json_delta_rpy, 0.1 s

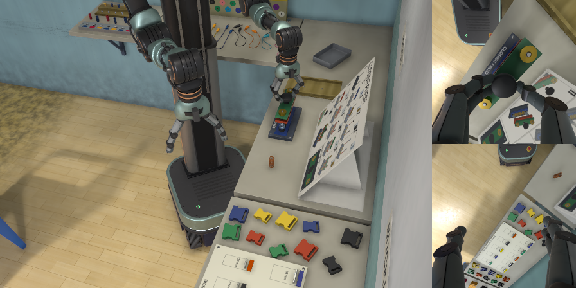R 620 -171 322, 0 0 -100, 0 100 0, 126, tips 0 -75 146, 12 74 147, -12 74 147. L 309 242 133, 0 0 -100, 4 100 0, 34, tips 0 27 145, 12 -23 146, -12 -24 146. Base. Camera 1472 -334 1102, -71 18 -68, 31 95 -8

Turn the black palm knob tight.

{"left": {"position": {"x": 0.4, "y": 0.4, "z": 0.3}, "rotation": {"roll": -0.1, "pitch": 0.0, "yaw": -11.1}, "grip": 0.15, "thumb": {"thumb_x": 0.0, "thumb_y": -2.5, "thumb_z": -1.5}, "index": {"index_x": 0.0, "index_y": 2.0, "index_z": -1.0}, "middle": {"middle_x": 0.0, "middle_y": 2.0, "middle_z": -1.0}}}
